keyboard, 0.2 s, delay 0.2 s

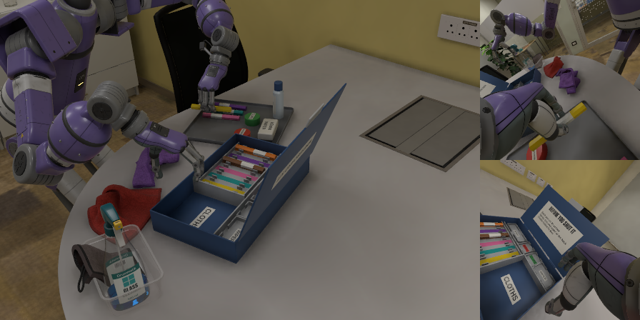R -168 635 899, 8 100 -1, 99 -8 -6, 72, tips 15 3 124, 21 90 126, 4 91 125, -13 91 121. L -138 748 1426, -5 100 0, 40 2 92, 12, tips 16 -32 124, 21 -60 126, 4 -59 125, -12 -57 122. Base. Camera 847, -2 56 83, 100 4 0

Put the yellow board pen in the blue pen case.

R> x1 L> d6 r5 s35 k2 e1 j1 x12
